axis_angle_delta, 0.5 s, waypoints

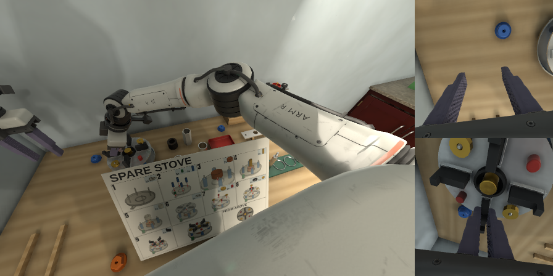R 585 174 925, 22 47 -86, -98 11 -19, 11. L 612 361 976, 0 0 -100, -12 -99 0, 60. Base. Head -24 49. Camera 141 -32 1368, 60 -27 -75, -41 -91 0

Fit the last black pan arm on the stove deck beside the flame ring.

right position: 0.3 0.0 -0.7; rotation: 0.38 0.92 -0.05 8.6; gripper: 0.0
left position: 0.0 0.0 0.0
base: 0.0 0.0 0.0
